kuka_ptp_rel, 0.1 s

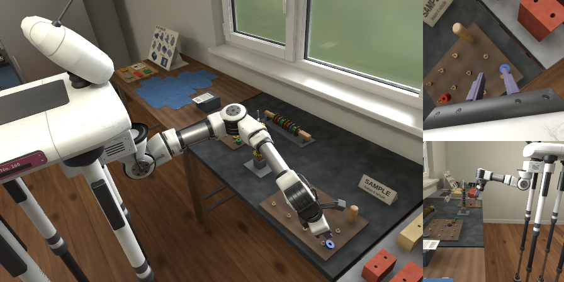R joints 4 98 101 96 112 80 -80, 679 -429 80, 47 -7 -88, -38 -92 -13, 38. Torso joints 689. Base. Camera 167 -838 902, 31 75 -58, 88 -47 -13

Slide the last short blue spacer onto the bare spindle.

PTP_REL {A1 0.93, A2 -0.45, A3 0.21, A4 -1.32, A5 -0.03, A6 -0.30, A7 0.74}
